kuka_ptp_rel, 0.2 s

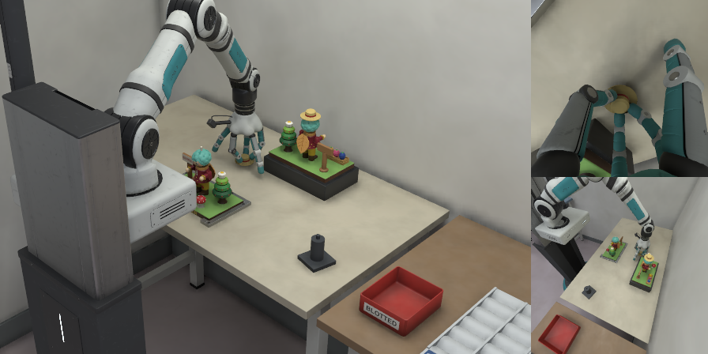R joints -18 53 86 0 41 18, 633 192 28, 0 0 -100, 100 0 0, 25, tips 0 -20 147, 94 -31 143, 12 17 146, -12 16 146, -94 -31 143. Torso joints 710. Base. Camera -848 -1222 1176, 64 57 -51, 67 -74 2

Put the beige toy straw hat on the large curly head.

PTP_REL {A1 -0.23, A2 -4.89, A3 4.01, A4 0.00, A5 0.87, A6 0.23}
GRIP(10.4)
